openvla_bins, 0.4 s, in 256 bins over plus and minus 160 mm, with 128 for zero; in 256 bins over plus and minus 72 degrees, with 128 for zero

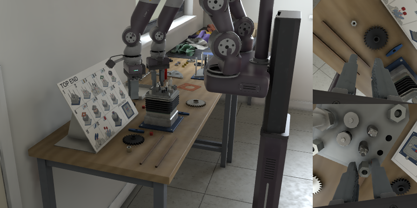R 7 -93 1678, 0 93 36, -96 11 -27, 24. L -87 -37 1402, 1 93 36, -31 -34 89, 27. Base. Camera 694, 0 -93 -36

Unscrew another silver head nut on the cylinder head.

129 128 128 129 196 155 33 128 128 128 128 128 128 73 128 128 128
